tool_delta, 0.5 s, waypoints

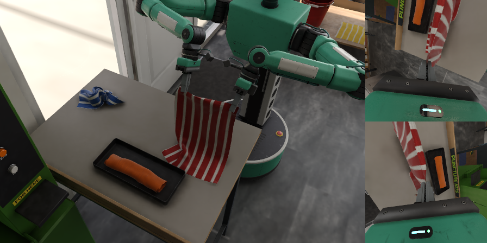R 7 859 936, -16 84 -52, -49 -53 -69, 2. L 187 858 829, -37 84 -40, 36 52 77, 2. Base. Camera 1941, 0 75 66, 100 0 0

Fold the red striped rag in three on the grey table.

R500501500500500500498 L500499500500500500498 B500500500
